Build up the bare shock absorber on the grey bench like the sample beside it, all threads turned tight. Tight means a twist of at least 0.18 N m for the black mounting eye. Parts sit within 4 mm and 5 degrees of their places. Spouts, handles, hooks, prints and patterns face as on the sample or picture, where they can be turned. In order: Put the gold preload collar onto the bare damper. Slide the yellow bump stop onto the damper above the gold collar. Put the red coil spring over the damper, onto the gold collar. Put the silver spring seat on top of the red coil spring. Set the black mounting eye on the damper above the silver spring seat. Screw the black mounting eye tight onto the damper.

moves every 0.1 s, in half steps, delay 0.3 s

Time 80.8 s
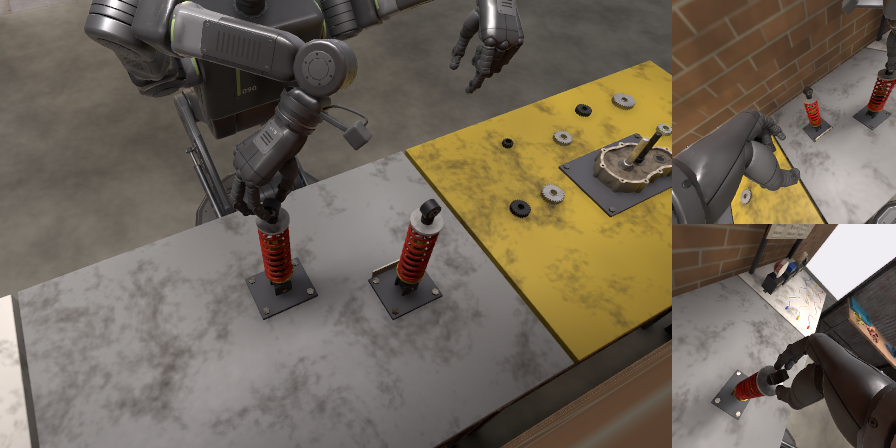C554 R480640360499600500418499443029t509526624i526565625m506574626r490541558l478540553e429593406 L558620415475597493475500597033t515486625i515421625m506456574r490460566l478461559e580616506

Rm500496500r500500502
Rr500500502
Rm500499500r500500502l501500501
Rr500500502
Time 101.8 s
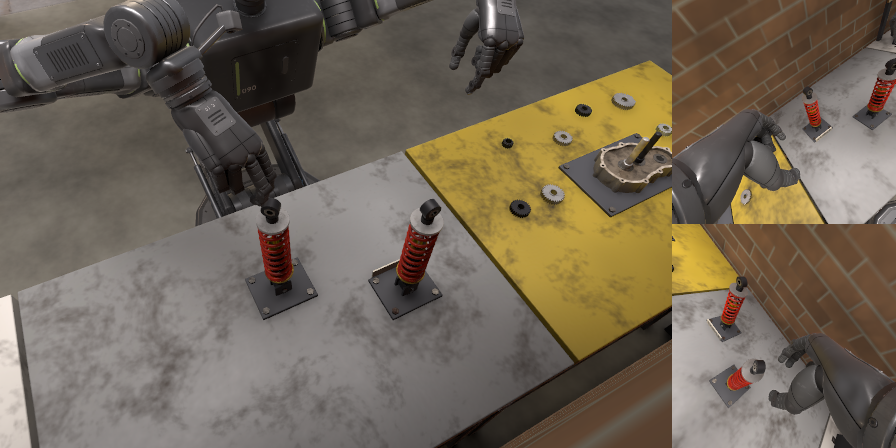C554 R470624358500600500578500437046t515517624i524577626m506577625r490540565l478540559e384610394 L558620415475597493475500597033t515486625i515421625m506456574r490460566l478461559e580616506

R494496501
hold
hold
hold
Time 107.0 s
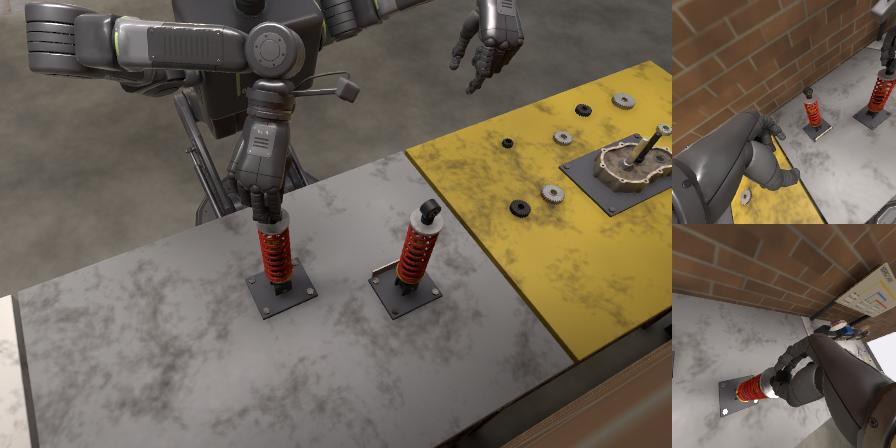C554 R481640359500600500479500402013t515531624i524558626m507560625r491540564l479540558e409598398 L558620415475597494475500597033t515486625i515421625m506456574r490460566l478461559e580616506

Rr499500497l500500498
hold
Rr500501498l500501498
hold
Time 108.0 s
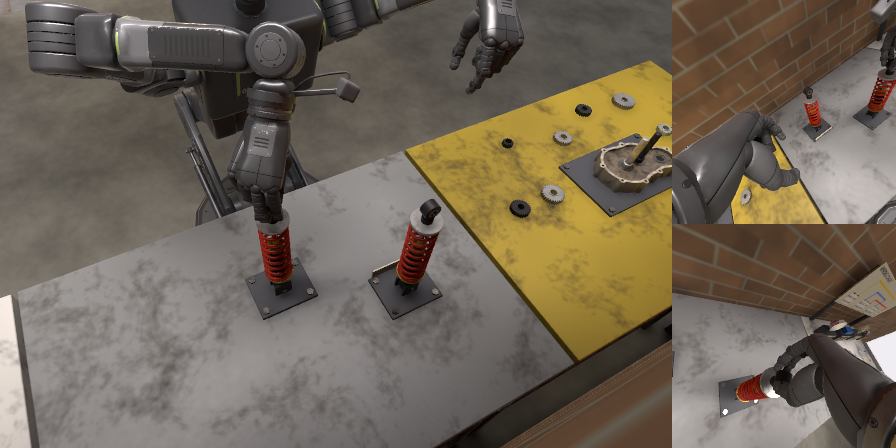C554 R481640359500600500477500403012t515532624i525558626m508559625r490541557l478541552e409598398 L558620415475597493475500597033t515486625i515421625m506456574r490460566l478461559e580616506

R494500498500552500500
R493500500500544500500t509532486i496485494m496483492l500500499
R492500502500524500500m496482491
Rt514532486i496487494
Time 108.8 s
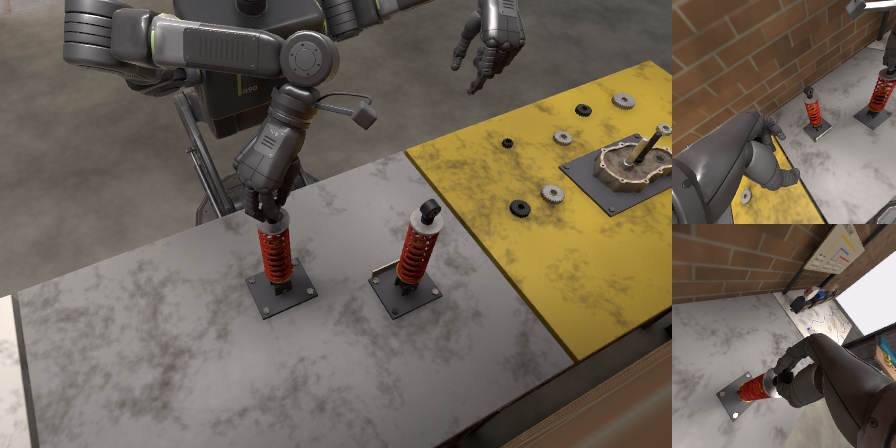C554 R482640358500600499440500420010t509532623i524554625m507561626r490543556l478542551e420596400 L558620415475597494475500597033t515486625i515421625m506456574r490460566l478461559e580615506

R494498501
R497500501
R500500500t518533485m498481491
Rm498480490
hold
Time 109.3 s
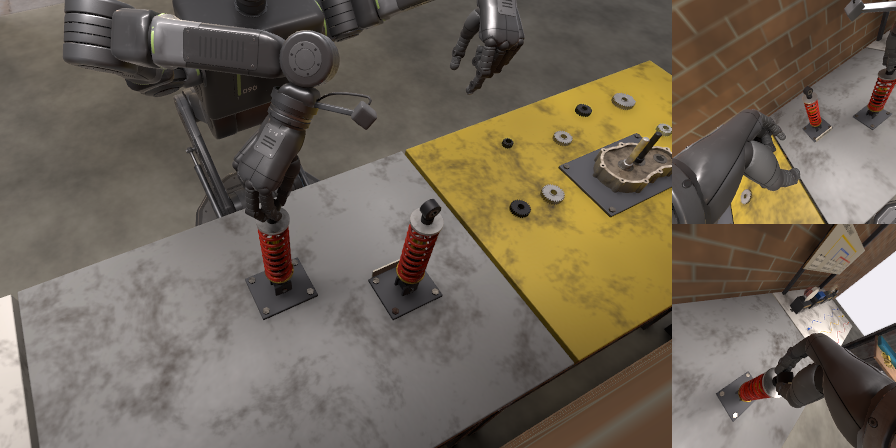C554 R482640358500600500440500420011t509532623i522555625m508561626r490543556l478542551e420597400 L558620415475597493475500597033t515486625i515421625m506456574r490460566l478461559e580615506

Rt517533484m494479488
hold
hold
R496500502501510498500t519534484m498481490
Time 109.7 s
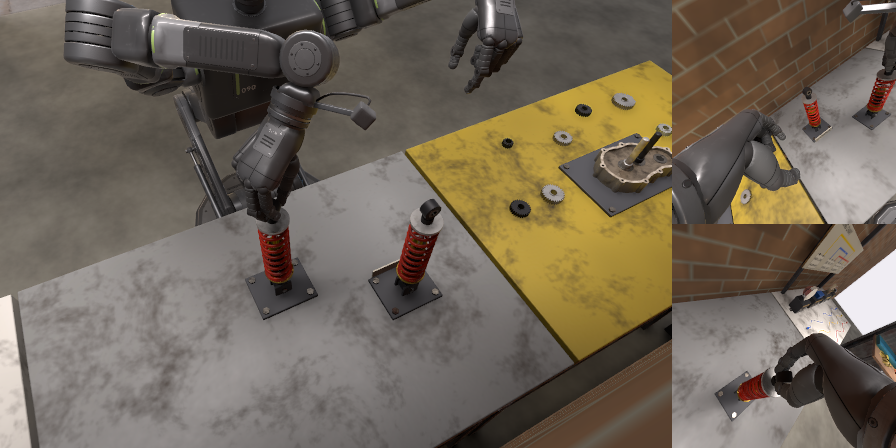C554 R482640359499600500440499420011t511532624i523555625m511560626r490543556l478542551e421597400 L557619415475597493475500597033t515486625i515421625m506456574r490460566l478461559e580615506

R495498504501516498500
R495500504500514500500
R495500504502508501500
hold
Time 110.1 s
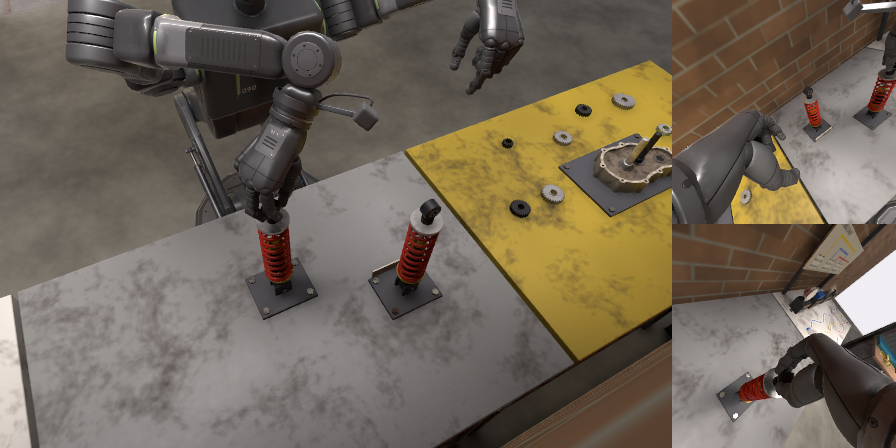C554 R483640358500600499439499421011t510532623i522555625m506561626r490543556l478542551e422597400 L558620415475597494475500597033t515486625i515421625m506456574r490460566l478461559e580615506

hold
R494498506501492498500t515526490i499490496m498484493
R491498506501480498500t506509498i500496499m499495498
R489498505503474499500t500499500i499500500m500501500
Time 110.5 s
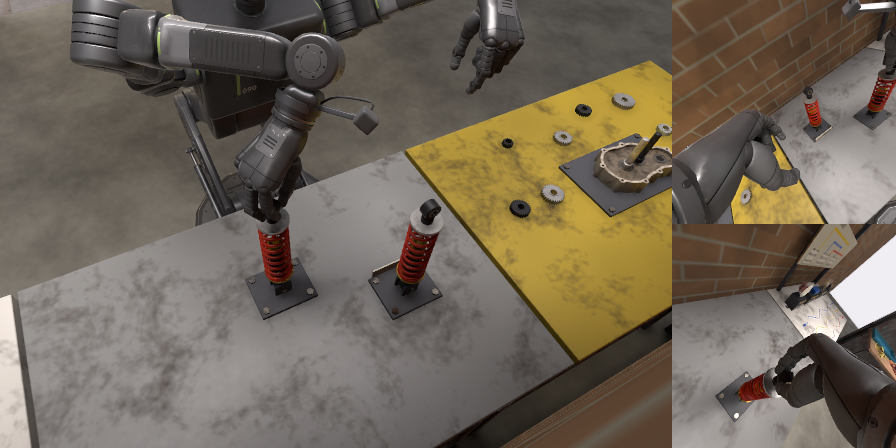C554 R482640358499600499435499424011t510532623i522555625m508561626r490543556l478542551e423597401 L558620415475597494475500597033t515486625i515421625m506456574r490460566l478461559e581615506

R489498505502474501500t499498500i499500500m500502500
R488498507500472500500i499501499m500503500e470496502
R488496507500470500500t499498500i500501499m500503500
R488496504500470500500t500495500i499506499m499505500r500499501l500499501
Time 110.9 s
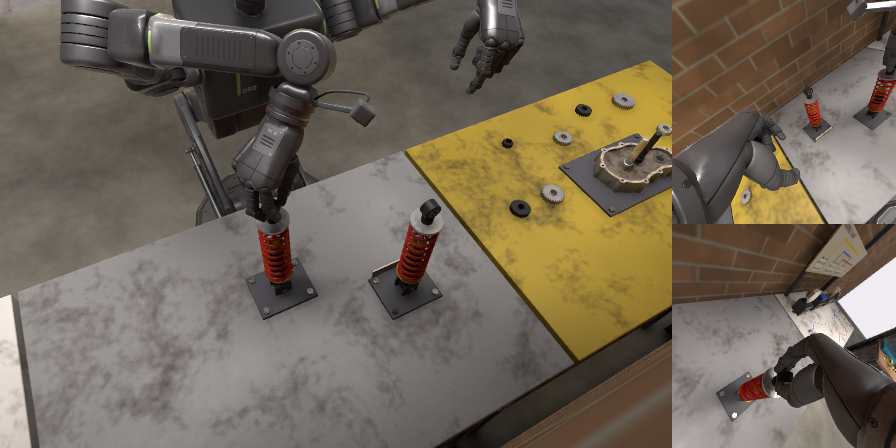C554 R482640359500600500445500417013t511531624i523557626m508561626r490543556l478542551e419597400 L558620415475597493475500597033t515486625i515421625m506456574r490460566l478461559e581615506

R491494503500472500500t502491500i500513499m499510499r500500503
R493490503501482498500t504488500i500520499m499513499r500499504l500499504
R497484501i501513500m499508499r500498507l501499503
R496470499500496500500i501505501m499503500l501499506
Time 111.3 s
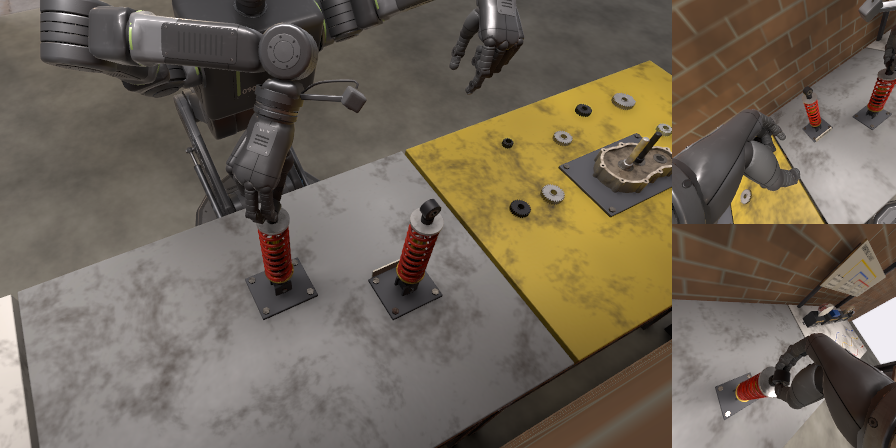C554 R480640359500600500462499407021t510528624i523561625m508566626r490543556l478541551e412596400 L558619415475597493475500597033t515486625i515421625m506456574r490460566l478461559e581616506

R493458500500494500500i501499501r500499505
R483450501500490500500r500500502l501500504
R474448499500484500500t501500501i500499500r500500502
R465452495500476500500r500500501l500500501
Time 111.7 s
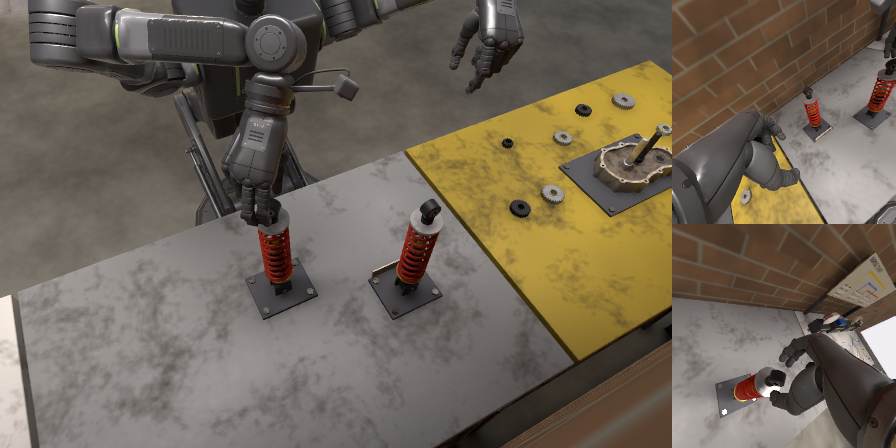C554 R480637359500600500470500404046t514517624i523579625m507577625r490540563l478540555e409596400 L558620415475597494475500597033t515486625i515421625m506456574r490460566l478461559e580616506

R455458492500472500500
R450470493500468500500
R448478492500468500500
R454482493500470500500
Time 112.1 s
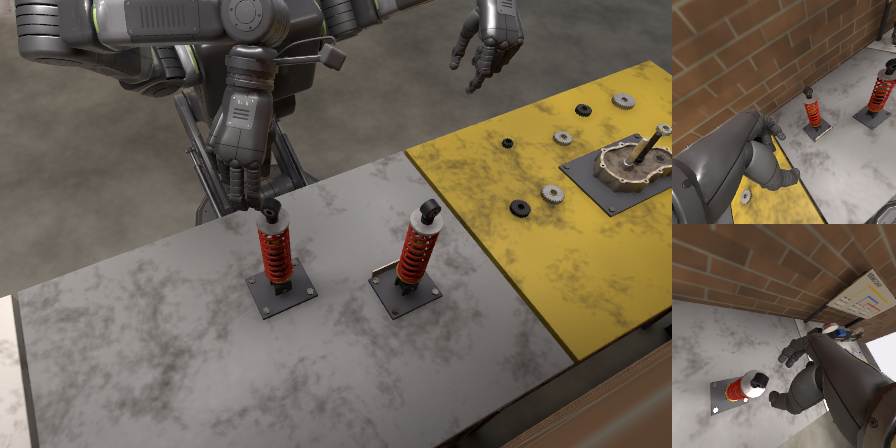C554 R475627359500600500482500402046t515516625i524577625m506577625r490540566l479539559e404595402 L558620415475597493475500597033t515486625i515421625m506456574r490460566l478461559e580616506

R462486496500476500500
R472492498500482500500e470522492
R481494499500488500500e481520489
Re491512492
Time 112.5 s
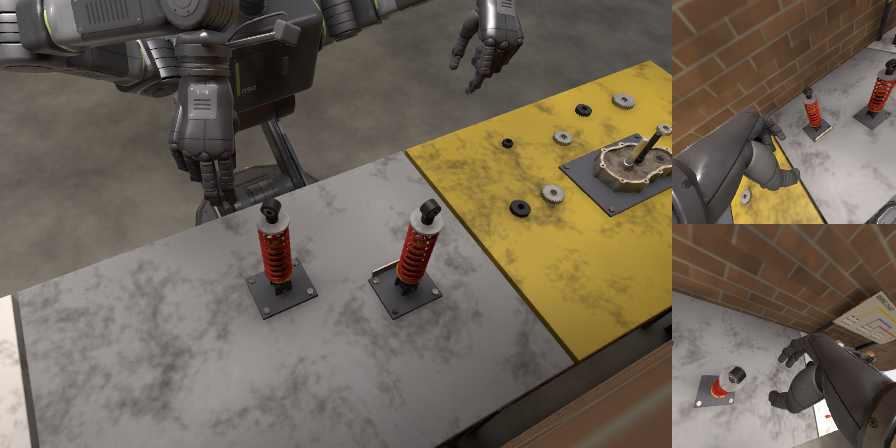C554 R466622357500600500503500400046t515516625i524577625m506577625r490540566l478539559e392598401 L557620415475597493475500597033t515486625i515421625m506456574r490460566l478461559e581616506

hold
hold
hold
hold
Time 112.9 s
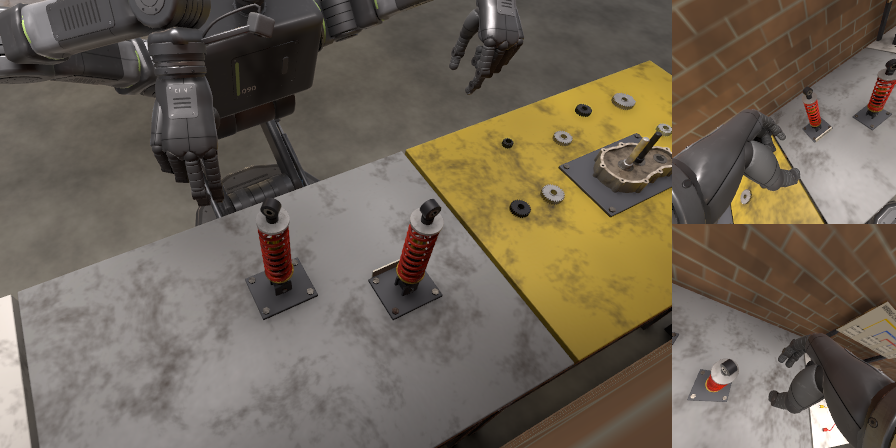C554 R462621356500600500513500401046t515516625i524577625m506577625r490540566l478539559e387602400 L557619415475597494475500597033t515486625i515421625m506456574r490460566l478461559e580615506

hold
hold
hold
hold
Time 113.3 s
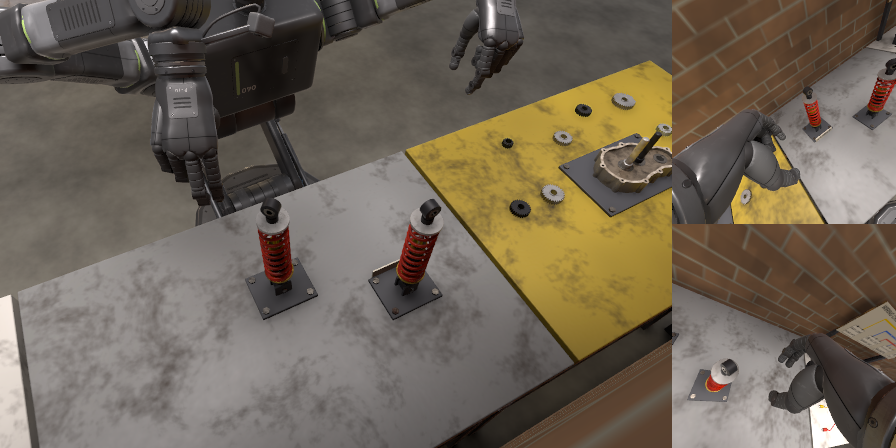C554 R462621356500600500513500401046t515516625i524577625m506577625r490540566l478539559e387602400 L558620415475597494475500597033t515486625i515421625m506456574r490460566l478461559e581615506

hold
hold
hold
hold
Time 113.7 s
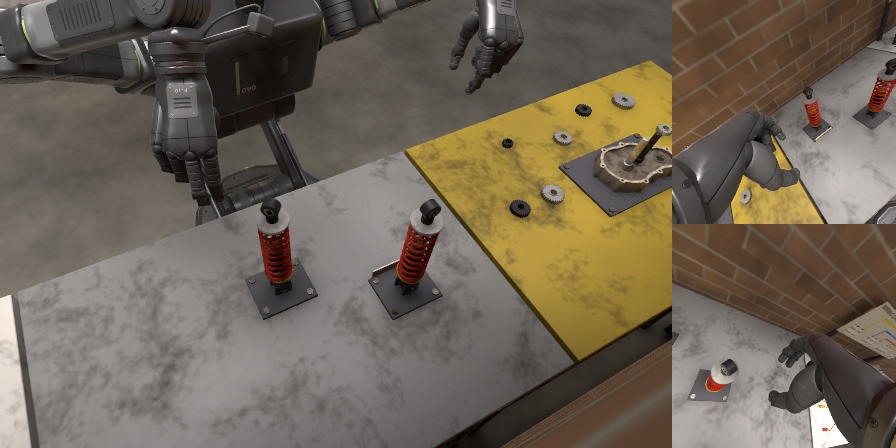C554 R462621356500600500513500401046t515516625i524577625m506577625r490540566l478539559e387602400 L558620415475597494475500597033t515486625i515421625m506456574r490460566l478461559e581615506

done
